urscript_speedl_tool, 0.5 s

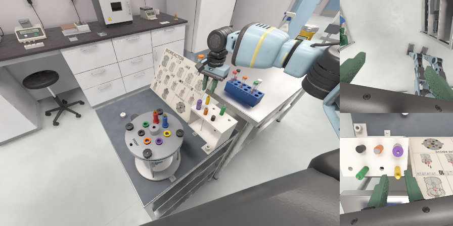R 172 376 511, -1 100 0, -76 0 66, 30. L -457 232 28, 0 100 0, 96 0 27, 110. Base. Head -16 46. Camera 618, 0 72 69, 100 0 0

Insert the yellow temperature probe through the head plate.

speedl(in_tool([-0.041, -0.004, 0.025, 0.00, 0.00, -0.12]), a=5) # right
rq_move(186) # right
speedl(in_tool([0.000, 0.000, 0.000, 0.00, 0.00, 0.00]), a=5) # left
rq_move(0) # left
set_base([0.000, 0.000, 0.000])
set_head([0.00, 0.00])
